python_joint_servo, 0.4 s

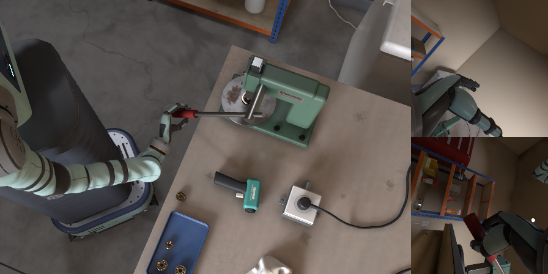R joints -3 -3 3 62 144 -64 -173, 425 -128 22, 96 12 -25, 4 82 57, 9, tips 13 31 103, 18 51 105, 3 54 105. L joints 111 67 -42 126 -136 80 -37, 335 16 792, 30 -95 3, -95 -30 13, 81, tips 13 10 103, 18 -89 104, 3 -89 105. Torso joints 433. Camera 281 -597 1230, 13 30 -95, 92 -40 0
right.servo_j([-0.052, -0.050, 0.059, 1.086, 2.508, -1.115, -3.018])
right.gripper.move(0.009)
right.move_thumb(0.013, 0.031, 0.103)
right.move_index(0.018, 0.051, 0.105)
right.move_middle(0.003, 0.054, 0.105)
left.servo_j([1.942, 1.172, -0.738, 2.193, -2.378, 1.395, -0.648])
left.gripper.move(0.081)
left.move_thumb(0.013, 0.010, 0.103)
left.move_index(0.018, -0.089, 0.104)
left.move_middle(0.003, -0.089, 0.105)
torso.move(0.433)

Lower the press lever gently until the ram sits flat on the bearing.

right.servo_j([-0.047, -0.062, 0.087, 1.081, 2.477, -1.126, -3.006])
right.gripper.move(0.000)
right.move_thumb(0.013, 0.035, 0.101)
right.move_index(0.017, 0.040, 0.101)
right.move_middle(0.003, 0.044, 0.101)
left.servo_j([1.945, 1.167, -0.742, 2.189, -2.381, 1.397, -0.648])
